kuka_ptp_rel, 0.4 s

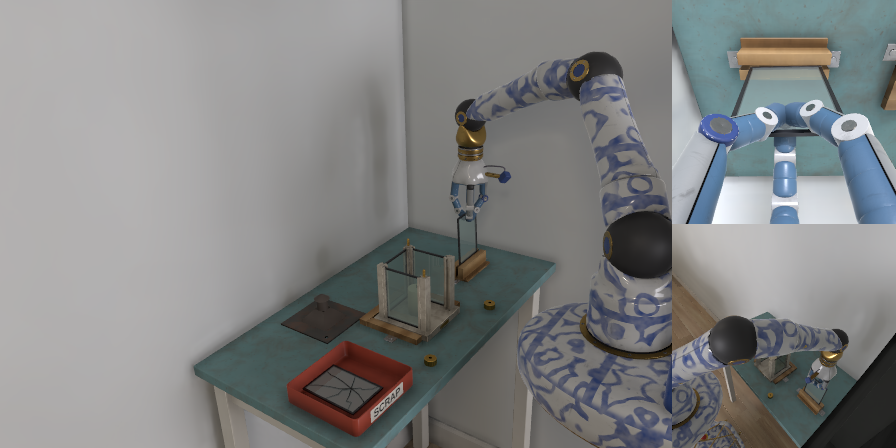R joints 56 44 40 83 -29 63 -71, 517 -271 152, 0 1 -100, 50 87 1, 0, tips 0 -5 146, 6 4 146, -10 7 146. Torso joints 539. Base. Camera -167 1001 773, 61 -69 -40, -77 -64 -7

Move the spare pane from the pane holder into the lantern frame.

PTP_REL {A1 1.69, A2 -5.10, A3 3.80, A4 -5.27, A5 2.88, A6 9.36, A7 -2.11}
GRIP(8.5)
SET_torso({t1 -1.3})
